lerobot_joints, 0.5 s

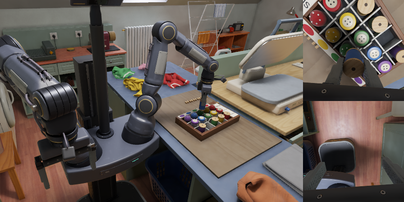R joints 6 1 17 97 -20 86 13, 370 -247 1136, 0 0 -100, 0 -100 0, 110. L joints 39 -8 -37 109 -11 57 -24, 102 544 999, -1 1 -100, 75 -66 -1, 37. Torso joints 515. Base. Camera 813 -304 1598, -71 49 -50, 55 84 4
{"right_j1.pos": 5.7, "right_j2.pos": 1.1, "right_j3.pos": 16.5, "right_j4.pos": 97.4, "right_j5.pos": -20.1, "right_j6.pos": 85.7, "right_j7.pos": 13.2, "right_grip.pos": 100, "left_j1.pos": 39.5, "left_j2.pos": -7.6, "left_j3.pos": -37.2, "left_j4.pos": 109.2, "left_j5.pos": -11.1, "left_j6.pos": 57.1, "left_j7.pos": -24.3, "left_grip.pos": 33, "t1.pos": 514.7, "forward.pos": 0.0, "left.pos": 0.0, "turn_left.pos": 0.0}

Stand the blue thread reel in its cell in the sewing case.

{"right_j1.pos": 5.7, "right_j2.pos": 1.1, "right_j3.pos": 16.5, "right_j4.pos": 97.5, "right_j5.pos": -20.0, "right_j6.pos": 85.7, "right_j7.pos": 13.2, "right_grip.pos": 100, "left_j1.pos": 33.7, "left_j2.pos": -4.3, "left_j3.pos": -26.1, "left_j4.pos": 112.0, "left_j5.pos": -14.6, "left_j6.pos": 54.8, "left_j7.pos": -4.8, "left_grip.pos": 28, "t1.pos": 514.7, "forward.pos": 0.1, "left.pos": -0.1, "turn_left.pos": 0.0}
